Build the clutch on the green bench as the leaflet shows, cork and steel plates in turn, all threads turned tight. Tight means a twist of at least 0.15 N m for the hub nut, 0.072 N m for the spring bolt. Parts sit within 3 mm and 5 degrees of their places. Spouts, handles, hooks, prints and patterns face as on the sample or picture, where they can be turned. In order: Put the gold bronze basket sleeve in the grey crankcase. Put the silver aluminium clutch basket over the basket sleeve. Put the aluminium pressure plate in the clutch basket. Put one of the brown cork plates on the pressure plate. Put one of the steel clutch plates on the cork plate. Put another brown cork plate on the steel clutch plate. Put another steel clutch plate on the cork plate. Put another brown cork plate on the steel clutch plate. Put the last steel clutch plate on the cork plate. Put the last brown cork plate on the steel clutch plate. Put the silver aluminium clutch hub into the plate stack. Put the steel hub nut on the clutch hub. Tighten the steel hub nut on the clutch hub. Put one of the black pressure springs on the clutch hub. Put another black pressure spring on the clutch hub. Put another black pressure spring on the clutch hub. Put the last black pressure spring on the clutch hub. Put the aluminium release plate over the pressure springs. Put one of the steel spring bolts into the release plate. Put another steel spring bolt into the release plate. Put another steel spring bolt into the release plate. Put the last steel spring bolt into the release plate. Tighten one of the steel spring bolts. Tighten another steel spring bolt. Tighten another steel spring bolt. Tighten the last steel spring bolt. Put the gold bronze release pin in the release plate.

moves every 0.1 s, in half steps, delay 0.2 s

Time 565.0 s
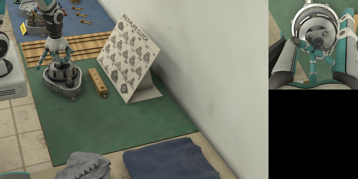C536 R422735619502600506568503427006t500488632i600468640m506507631r493509632l405469643e394586568

Rl503501502
Rl505501502
hold
R508500497t500510492m495494494r506494493l501500500
R504500499t500501500m500500501r500501501l496499498
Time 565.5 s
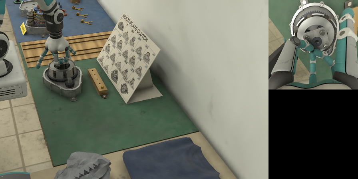C536 R422735619502600506561503421005t500487633i600468640m506506631r493507632l409470644e394586568

R500500500t500499500m500501501r499501501
R497500500m501502500r499502500
R496502499t500499500r499502500l499500500
R496502499t500498500m501502500
Rt500496500m502503500r498503500
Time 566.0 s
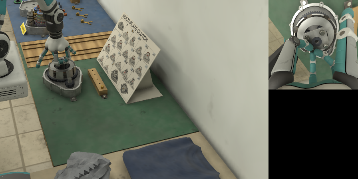C536 R422735619503600506560503420008t500486633i600468640m507507631r492509633l406469643e394586567

Rt500495500m502503500
Rt500495501m501503500
R499498499500492500500m500501500
R499498499500478500500
R499498499500468497500t500501500i503499498m501501500l496499497
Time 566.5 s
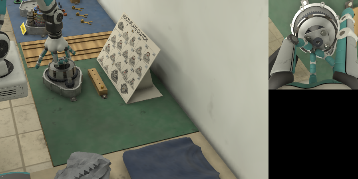C536 R421735619502600506561503421016t500482632i600468640m509511631r490512632l406469643e394586568

R500500497500464497500t500503500i506498495m501502501r500501500l489496493
R500500497500464497500l488496492
R500498497499464499500l489496492
R500498497499472499500i505498496
Rl498499498
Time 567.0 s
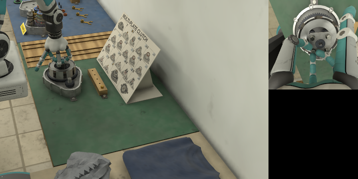C536 R421735619502600507582502443016t500484633i602467638m509513632r490512632l395466636e394586568

hold
Ri504499496m502499501l498500498
Ri504499496m503499501l498500498
Rt500504500i507498494m500497501r502498500l492498493
Rt500505499m499495500r503497500
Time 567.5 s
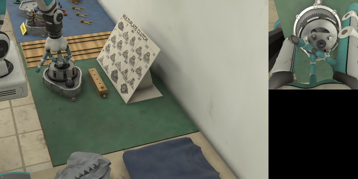C536 R421735619502600506587501450016t500484633i606466636m508514632r490513632l395466636e394586568

Rt500505500r503497500
Rt500505500m498495500r503496500
R499500499t500499500m501499500r503496500
Rr504496500
Rt500505497m498496497r503497497
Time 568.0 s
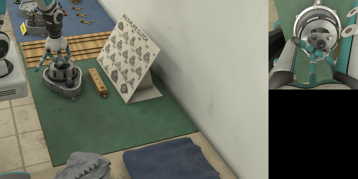C536 R421735619502600506587501450008t500489633i612464630m506511633r492510633l389464631e393586568

Rt500513491i497501502m494491492r506492492l501500501
Rt500519485i494502505m490486486r510488486l504501503
Rt500519483i492502507m489484485r511486484l507502505
R501500499i494502505m489484484r511485484l507502505
R504500496i496501503l506502505
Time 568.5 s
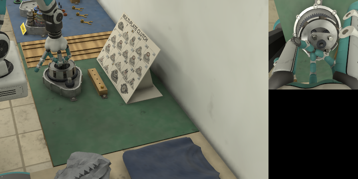C536 R421735619502600506587501450008t500489633i608465633m507511633r493510633l390465632e393586568

R507500496501508501500l506502504
R508500497501522501500i497501502l506502504
R508500497501532501500r512486484l506502504
R511500497500536503500t500519482l506502504
R511500497500538503500i498501501l506502503
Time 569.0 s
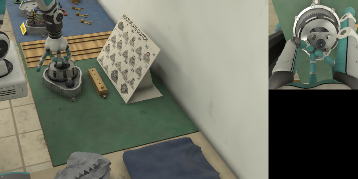C536 R421735619502600507581502442007t500489633i600467640m506510633r492509633l402468640e394586567

R514500497501538501500i497501502m490485485l503501502
R514500497501528501500
R514500497501514501500i497501502r511487485l502501501
Rl501500500
Ri499500500
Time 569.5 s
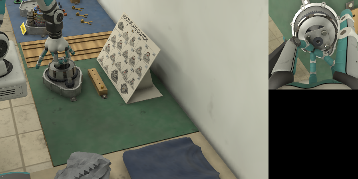C536 R421735619502600506562504422006t500487634i597469642m506508632r493508633l406470643e394586568

Rl501500500
R510500499t500511491m495493493r506493493
R506500500t500501500i501500500m499500500r501500500l500500501
R501500501t500499500m500501500r500501500
R499500501m501501500r500501500
R497502500t500499500m501501500r499502500
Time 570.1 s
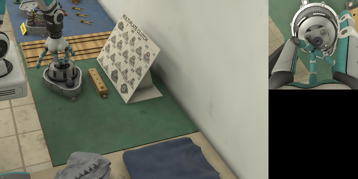C536 R422735619502600507561504421006t500487634i596469642m506507632r493508633l408470644e394586567

Rt500498500l499500499
Rt500494500m502503499r497504499
R499500499m503504499r497504500l499500499
Rt500494500l501500500
Rt500496501m501502501r499501501
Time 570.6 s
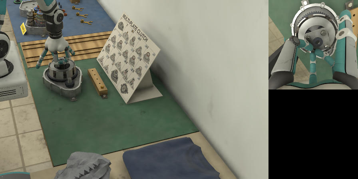C536 R421735619502600507561504421011t500485633i596469642m508510632r491510633l407470644e394586568

R500498497499498499500
R500498497500486497500m499499500
R500500500500474497500t500500501
R500500497499466499500
R500500497499464499500t500501501
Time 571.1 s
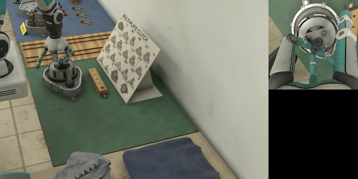C536 R421735619503600506564503424020t500479633i596469642m510513632r489513633l408470644e393586568

R500500497500464497500t500503499i517494487m501501500r502500499l479493485
R500500497500466497500t500503498i516495488m499499500r503498498l480494486
R499500499499480499500t500505496i511496491m498497498r504497496l488496492
R500498500500494500500t500501500i504499496m502500501r500501500l493498493
Rt500500501i503499497r499502501
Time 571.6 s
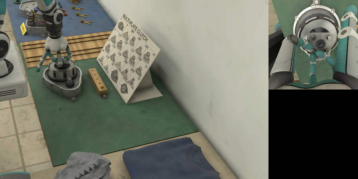C536 R421735619502600507585501448017t500482633i607465635m508513632r490513633l395466636e394586568

Rm504502502
Rt500500501m502499502r500499501
Rt500504500m500496501r503496500
Rt500505500m499496501
Rt500505500m499495500r503496500
